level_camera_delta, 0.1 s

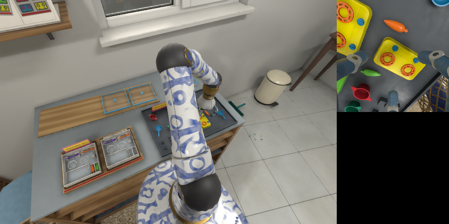R 192 717 535, -2 100 0, 42 0 -91, 82, tips 0 -49 147, 42 24 146, -42 24 146. Base. Camera 780, 0 79 61, 100 0 0

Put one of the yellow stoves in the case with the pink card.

R501501500501500500501t500500500i500500500m500500500
